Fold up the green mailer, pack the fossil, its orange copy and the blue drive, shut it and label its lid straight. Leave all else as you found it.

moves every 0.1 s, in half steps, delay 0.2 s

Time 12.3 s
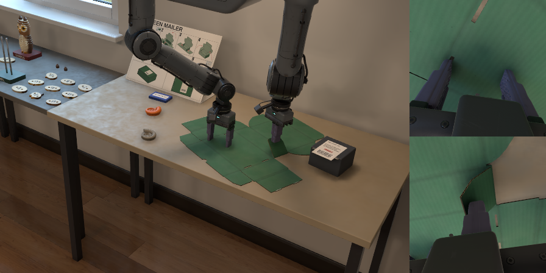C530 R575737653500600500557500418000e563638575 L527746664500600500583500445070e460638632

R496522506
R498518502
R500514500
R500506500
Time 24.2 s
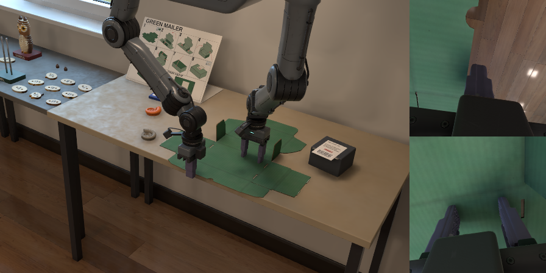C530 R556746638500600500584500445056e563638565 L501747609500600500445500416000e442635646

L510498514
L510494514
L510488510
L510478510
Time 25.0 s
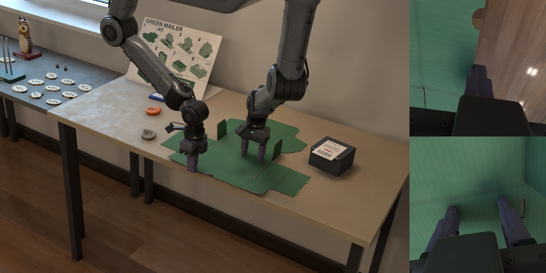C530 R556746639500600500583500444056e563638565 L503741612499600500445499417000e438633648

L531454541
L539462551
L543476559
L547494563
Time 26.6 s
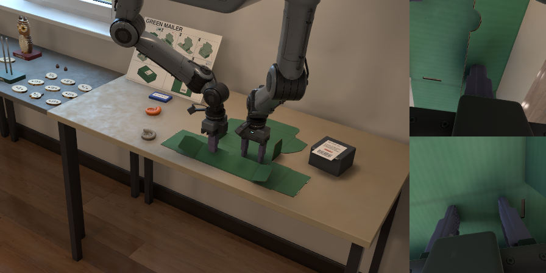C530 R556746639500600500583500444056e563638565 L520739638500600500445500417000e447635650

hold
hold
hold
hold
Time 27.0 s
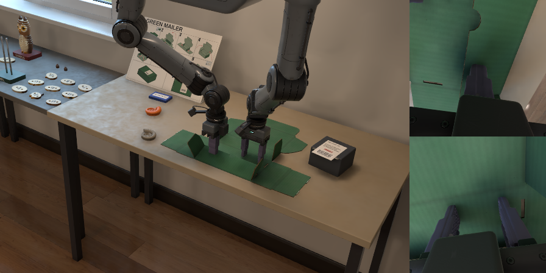C530 R556746639500600500583500444056e563639565 L521741638500600500445500417000e448635650

L498516500
hold
hold
hold
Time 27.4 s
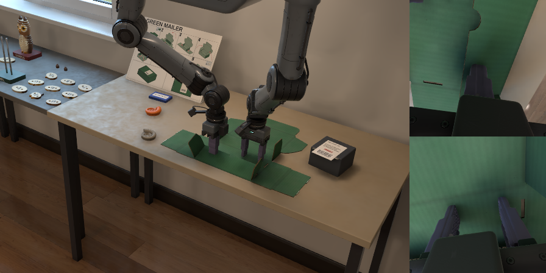C530 R556746639500600500583500444056e563638565 L521741638500600500445500417000e448635650

L498516502
hold
hold
L498518502
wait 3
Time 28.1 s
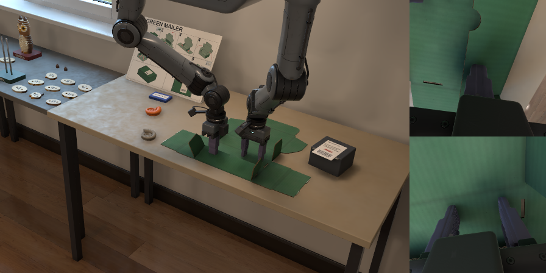C530 R556746639500600500583500444056e563638565 L521742638500600500445500417000e448635650

hold
hold
hold
L498520502
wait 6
L498510500
L496498500
L494482496
L492466492
L486454482
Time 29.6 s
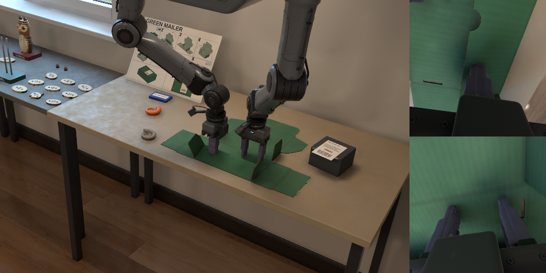C530 R556746639500600500583500444056e563639565 L521740638500600500445500416000e446635650

L480448474
L477446464
L473452457
L481472470
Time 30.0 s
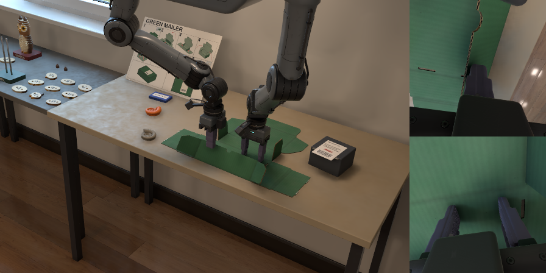C530 R556746639500600500583500444056e562638565 L516728632500600500445500416000e438633649

hold
L498500498
hold
hold
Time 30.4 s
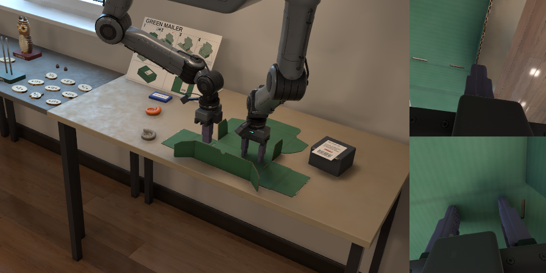C530 R556746639500600500583500444056e563638565 L514724628500600500445500416000e435632648

hold
L498502498
L498504496
hold
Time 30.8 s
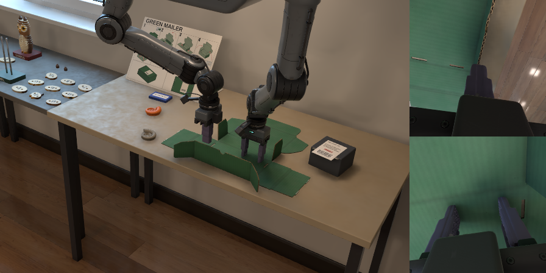C530 R556746639500600500583500444056e563638565 L514724628500600500445500416000e435632648

hold
hold
R498494492500498500504 L488496496500476500540
R498472492 L476492492500450500540
R500448494500502500500e511498462 L466488485500428500540
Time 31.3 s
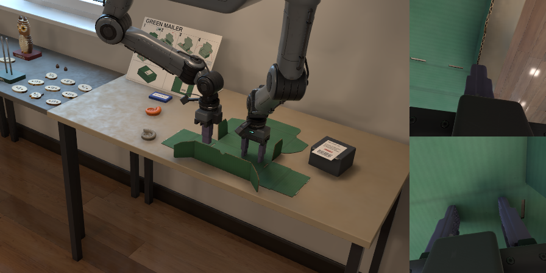C530 R556745638500600500583500444056e563639564 L513724628500600500452500412000e434632647

R506434490500510500500 L462486491500412500540
R513430472500528500500 L462486493500404500540
R517434454500544500500 L464488495500402500528
R525444438500560500500 L472490503502400500500
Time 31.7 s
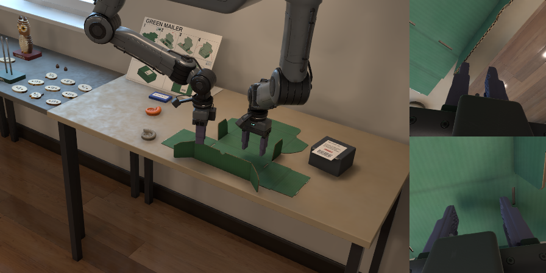C530 R557733636500600500580500440060e563638553 L506722626500600500504500400039e424629638

R529456431500570500500 L476490510502400500500
R527464426500574500500 L480490512502400500500e481486446
R523470428500578500500 L478492512502402500500e487486440
R513478434500578500500 L480494514502402500500e493486430
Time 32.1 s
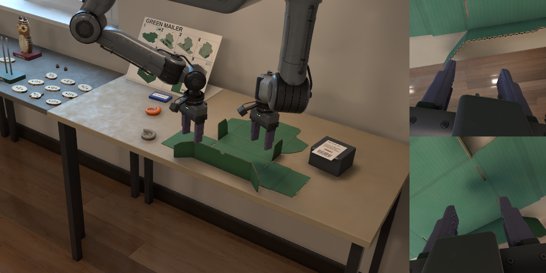C530 R563721621500600501537501407060e557634536 L499719627500600500580500439060e418626625

R501488440500578500500 L480494512500400500500e501486424
R491496446500578500500 L482496512500400498500
R483504450500578500500 L484498510502400498500
R479508452502576500500e420468491 L486504506502402500500
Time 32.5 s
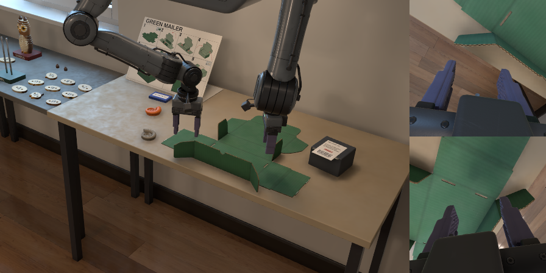C530 R564717609500600501485501401060e544628527 L496717630500600500600500503060e418622607

R479508452502576500500 L488508506502402498500
R481506452502576500500e418460502 L490508504502400498500
R479510454502576498500e450464489 L490508502502400498500
R483526458500570498500e480478484 L492512504502402498500e577478427
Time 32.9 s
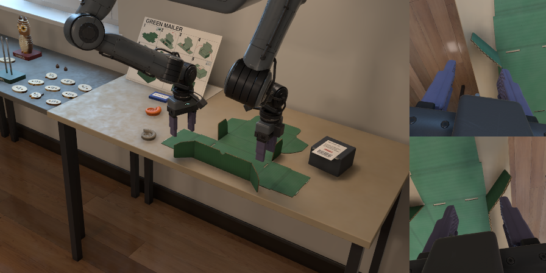C530 R560719598500600503432502427060e525620526 L492718631501600501569499572060e429618587

R487544464500558500500e498492490 L492520502502406498500e559486455
R492552482502536500500e512506498 L494544504502428498500e532506493
R496552496e514516510 L496568504500456498500e510524524
R500544502500502500500e508516518 L500564506500480500500e497528536
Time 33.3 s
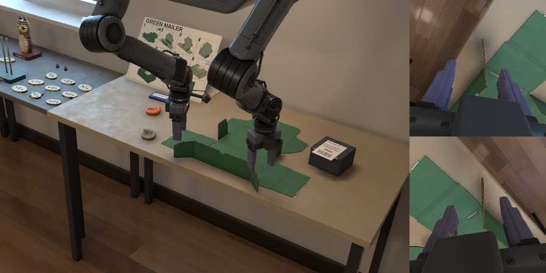C530 R556726589502600503406503467060e524617524 L490722631502600503503497600060e442615577

R500530502e504510516 L500546504e499520528
R500516500e502506508 L500524500e502508512
Re502502500
hold
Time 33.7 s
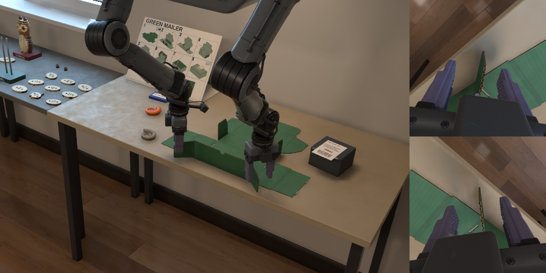C530 R556734589502600503405503469060e525620527 L490734632501600503490497599060e442620583

hold
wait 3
L502500500
hold
hold
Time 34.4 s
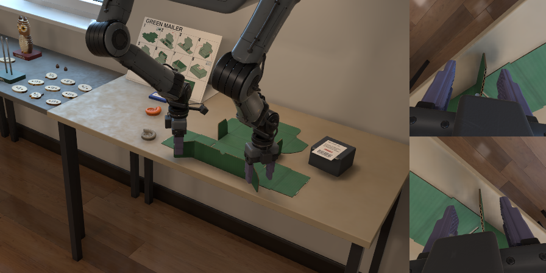C530 R556734589502600503405503469060e525620527 L490734632501600503490497599060e442620583

hold
R496500502500502500460 L500500508500502500460
R494500504500504500460 L500500512500504498460
R494500504500504500460e502500498 L500498512500504498460
R496500500500504500500e508502494 L500500508500502500460
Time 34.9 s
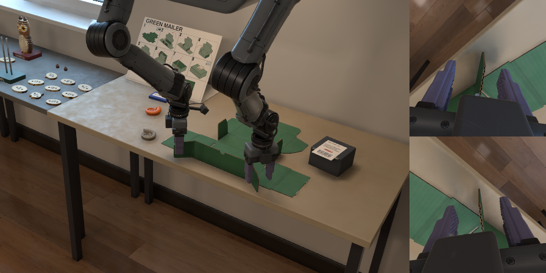C530 R555734590502600503404503471059e525620528 L490734634502600503492497600055e442621583

R500500498500502500460e506500494 L502500504500502500460
R500500502500500500470
hold
hold
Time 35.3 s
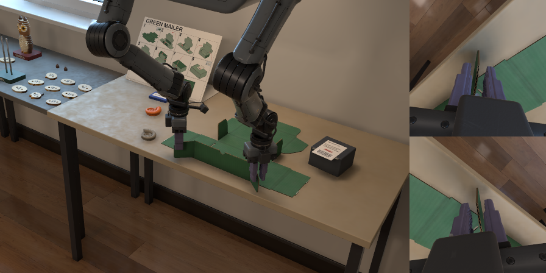C530 R555734590502600503404503472020e526620527 L490734635502600503493497600013e442621584

hold
hold
L500500500
hold
hold
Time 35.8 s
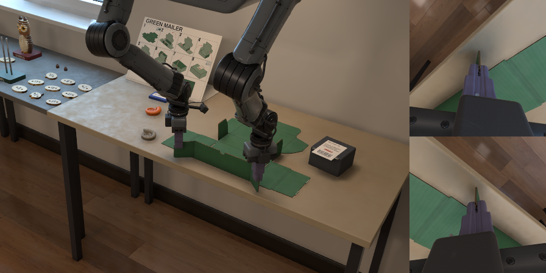C530 R555734590502600503404503472002e526620527 L490734635502600503493497600002e442621584

R510500504500476500500 L500500512500522502500
R522500510500450498500 L502500524502550502500
R532498523500422496500e582524476 L511498536502578502500e449524569
R535498531498402496500e606530478 L517498544502598504500e444528595
R529498543498392496500e612530492 L529498543502608504500e454528605
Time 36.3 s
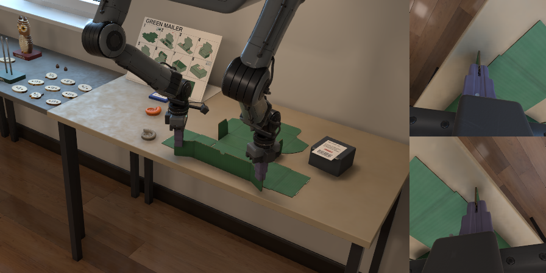C530 R559734592502600503420503440002e536623523 L491734639503600503528497596002e435624592

R521498548498388496500e612528508 L537498537504610504500
R509498552498390496500e606524522 L544498527504610504500
R499498554498390496500e595520534 L550498519502610504500
R489498554498390496500e587518544 L554498509502610504500
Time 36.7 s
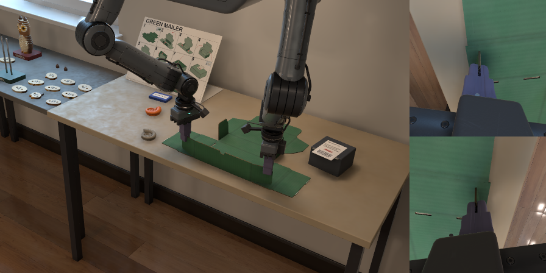C530 R565734601502600503491503400002e560629524 L498734648503600503590496543002e427629615

R481498550498392498500e577516549 L554498497502608504500
R471498543498392498500 L552500487502608504500
R461500539498392498500 L548500479502608504500
R455500529498392498500 L541500469502608504500
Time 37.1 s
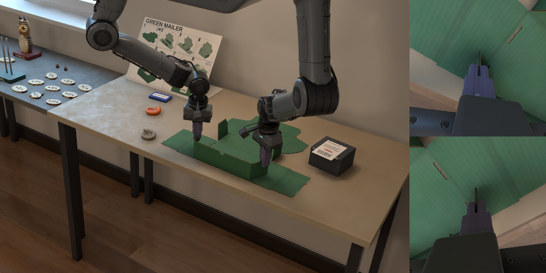C530 R561734612502600503569500428002e578633535 L509734648502600503592499460002e431632636

R452500519498392498500 L535500461502608504500
R450500507498392498500 L525502456502608504500
R450500497498394498500 L515502454502606504500
R456502487498406498500e535496551 L503502456500594504500
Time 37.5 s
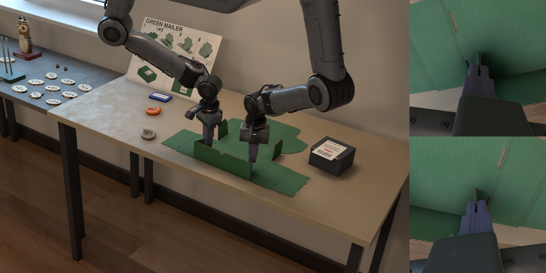C530 R550734617503600503600497504002e589634548 L517734640502600503531503405002e439633650

R466502483498420498500e529496543 L495502462500580504500
R478500484498440500500e519496530 L493502472500560502500
R486500488498460500500 L492502482500540502500
R492500492498476500500 L494502490500524502500
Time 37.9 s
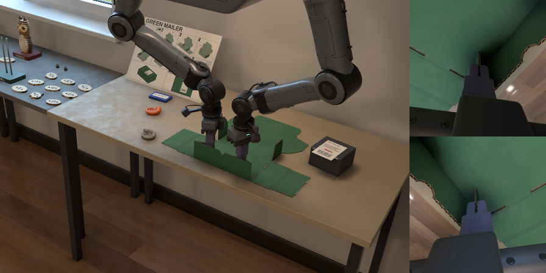C530 R542734614503600503579496561002e595633558 L517734631502600503470504405002e445632659

R494500492498482502500 L496502494500518502500
R496500494500484502500
hold
L500500500
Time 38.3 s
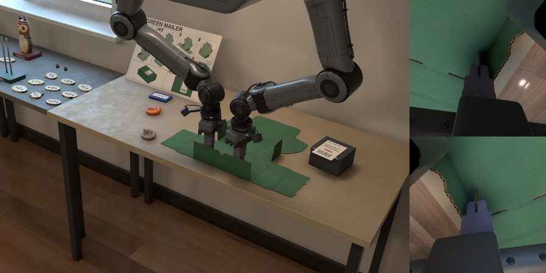C530 R541734613502600503574496567002e596632559 L516734630502600503463503407002e446632659

hold
R500498500500492500500 L500500502500508500500
R502498502500500500500 L502500504500500500500
R508498508500514502500 L504500512500484500500
R516498512502534502500 L506500520500466498500e492502490
R528498517502562502500 L505500534500438498500e482502480
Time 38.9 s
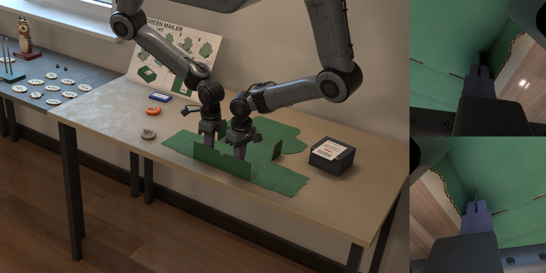C530 R542734613502600503576497565002e595633558 L517734630502600503466503406002e445632658

R538498517502584504500 L501500542498416498500
R546498509502596504500 L493500546498404498500
R550498503504602502500 L485500546500398496500
R546498497504596502500 L479500542500406498500
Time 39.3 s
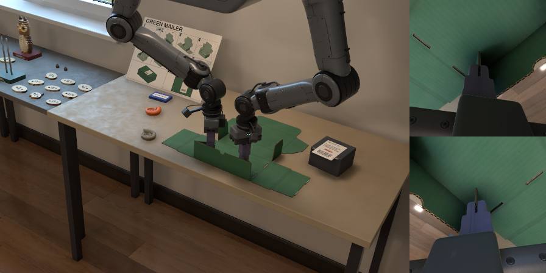C530 R549734616502600502599498511002e589634549 L517734639502600502525502403002e440633651

R538498491502582502500 L477500534500418498500
R528498491502562502500 L480500524500438498500
R518498492502542500500 L484500516500458500500
R510500496500522500500 L492500508502478500500
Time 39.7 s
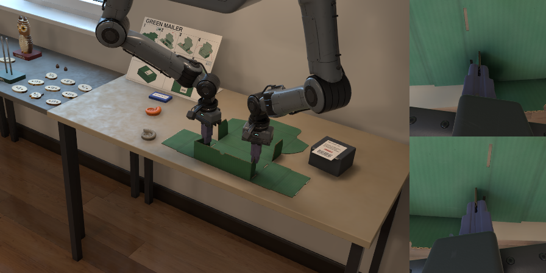C530 R557734615502600503589500455002e582633539 L513734645502600502573500432002e434633640

hold
hold
R500498500500500500500
hold
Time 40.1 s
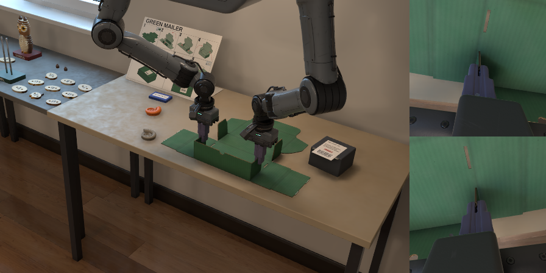C530 R559734614502600503582500443002e580633538 L512734647502600503582500443002e433633639

R500500500500500500540 L500500500500500502540
R500500500500500500540 L500500500500500502540
R500500500500500500540 L500500500500500500540
R500500500500500500540 L500500500500498500540
R500500500500500500540 L500500500500498502540
R500500500500500500540 L500500500500500502540
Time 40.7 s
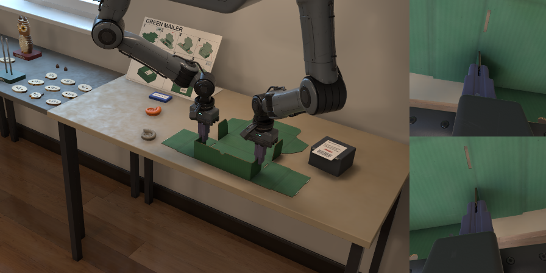C530 R559734614502600503582500443007e580633538 L512734647502600503582500443012e433633638

R500500500500500500540 L500500502500500500540
R500500500500500500538 L498500502500500500536
L500500500
hold
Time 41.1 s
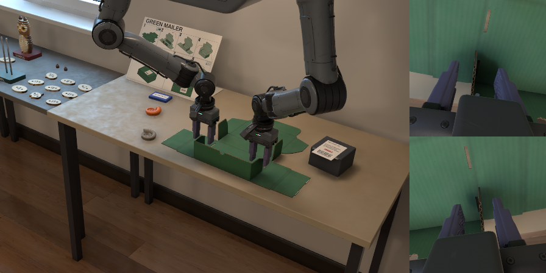C530 R559734614502600503582500443047e580633538 L512734647502600503582500443073e433633638

hold
hold
R500496500 L500496500
R502476498e510494488 L498476502e486494506
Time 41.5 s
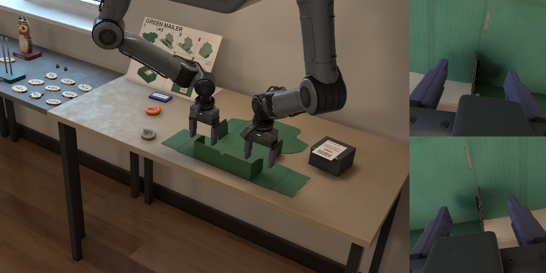C530 R559734614502600503582500443080e580633538 L512734647502600503582500443080e433633638

R510456494 L490456508
R536456485500500504500 L471456529498500498500
R563470471500500506500 L451470549494500498500
R583488464500500506500 L439488565494500498500
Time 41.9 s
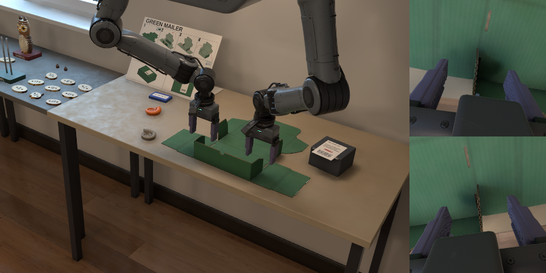C530 R561727613502600503582501443080e581631532 L510727649502600503582500443080e428631638

R593506464500500506500 L433506573494502498500
R585532466500500506500e514494492 L437532567494502498500
R569556469500500504500e526498506 L445556553
R546568477500500502500 L463568533
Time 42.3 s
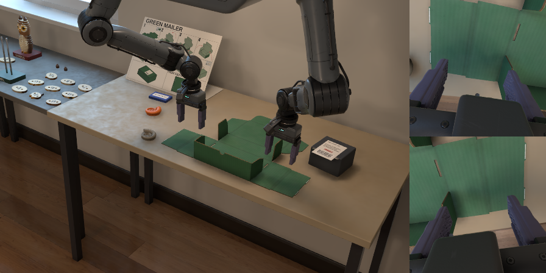C530 R579726606497600503582505443080e581629526 L496726663504600498582495443080e423629635

R522570486 L480568518
R506556496 L494556506
R500540500 L502540500
R498526502 L502528498
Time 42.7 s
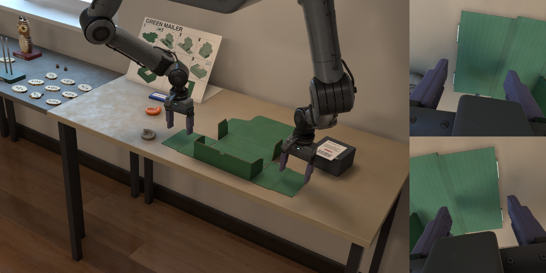C530 R588742601495600503582506443080e584630531 L490742669504600497582495443080e427630640

R498518500 L500518498
L500508500
R500506500 L502504500
hold
